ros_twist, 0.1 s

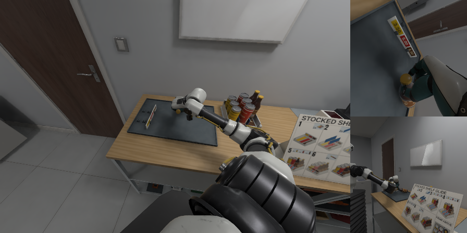R 488 -452 94, 28 -39 -88, 81 59 0, 12, tips 15 28 124, 15 66 125, 7 44 65, -9 41 57, -21 40 52. Base. Head -40 43. Camera 69 -59 602, 54 -47 -70, -64 -77 2

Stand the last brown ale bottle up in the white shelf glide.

twist: {linear: {x: 0.023, y: -0.033, z: 0.099}, angular: {x: 0.56, y: 0.38, z: 0.00}}
gripper: {position: 0.000}
thumb: {thumb_x: 0.000, thumb_y: 0.000, thumb_z: 0.000}
index: {index_x: 0.000, index_y: 0.000, index_z: 0.000}
middle: {middle_x: 0.000, middle_y: 0.000, middle_z: 0.000}
ring: {ring_x: 0.000, ring_y: 0.000, ring_z: 0.000}
little: {little_x: 0.000, little_y: 0.000, little_z: 0.000}
cmd_vel: {linear: {x: 0.000, y: 0.000}, angular: {z: 0.00}}
head: {pan: 0.00, tilt: 0.00}
